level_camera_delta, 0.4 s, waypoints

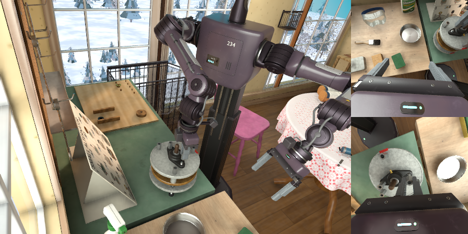R 103 637 675, 1 100 0, 25 0 -97, 16. L 349 577 517, -54 83 -14, -25 0 97, 110. Base. Camera 836, 6 57 82, 99 -11 0

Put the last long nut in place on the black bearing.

R499513500500500500484 L501500500500500500500 B500500500
